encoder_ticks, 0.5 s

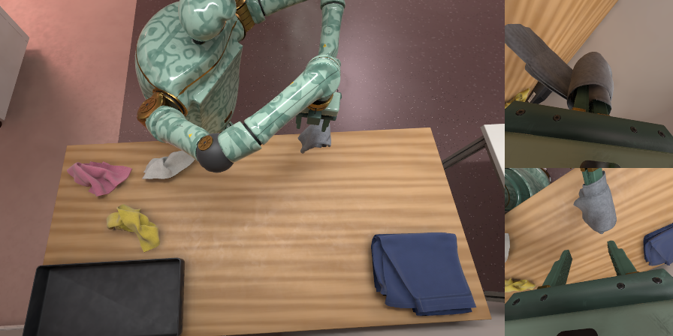R joints 128 17 -85 77 -117 132 -93, 504 -67 399, 8 3 -100, 94 32 8, 60. L joints 127 38 -124 114 70 1 155, 527 4 277, 36 -85 -38, 61 -9 78, 3. Torso joints 280. Base. Camera 559 -502 1108, -18 31 -93, 87 49 0
3507,2245,1080,2928,713,3552,990,60,3491,2485,638,3348,2842,2055,3815,3,280,0,0,2048

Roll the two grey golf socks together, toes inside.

3516,2244,1080,2924,714,3558,985,60,3476,2496,676,3357,2932,2008,3799,0,275,0,0,2048
